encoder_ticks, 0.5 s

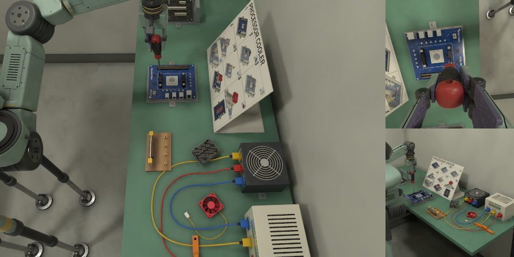R joints -91 111 79 81 -109 -103 -78, 601 400 1016, 0 1 -100, -99 12 0, 31. Torso joints 610. Camera 668 -338 1745, 5 48 -87, 100 -4 3
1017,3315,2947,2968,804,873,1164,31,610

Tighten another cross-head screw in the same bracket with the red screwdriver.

1027,3319,2974,2934,806,878,460,22,611
